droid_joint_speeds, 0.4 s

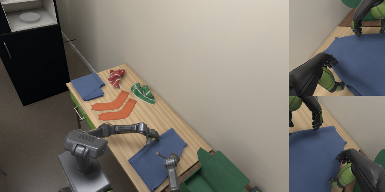R joints 93 40 -104 93 -114 48 -136, 579 -140 888, 0 -1 -100, 93 36 -1, 63, tips 15 8 124, 21 85 125, 4 85 125, -13 86 122, -27 88 109. L joints 52 16 -43 92 30 -86 26, 574 58 893, 0 0 -100, -95 32 0, 62, tips 15 -8 124, 21 -85 125, 4 -85 125, -13 -86 122, -28 -88 109. Torso joints 383. Base. Camera -90 -434 2217, 49 50 -72, 80 -58 14

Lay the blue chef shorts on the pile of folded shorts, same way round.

[-0.01, 0.00, -0.01, 0.00, -0.03, -0.02, 0.01, 0.35, 0.000, 0.000, 0.000, 0.000, 0.000, 0.000, 0.000, 0.000, 0.000, 0.000, 0.000, 0.000, 0.000, 0.000, 0.000, -0.01, 0.00, 0.00, 0.00, -0.01, 0.01, 0.00, 0.35, 0.000, 0.000, 0.000, 0.000, 0.000, 0.000, 0.000, 0.000, 0.000, 0.000, 0.000, 0.000, 0.000, 0.000, 0.000, 0.000, 0.000, 0.000, 0.000]
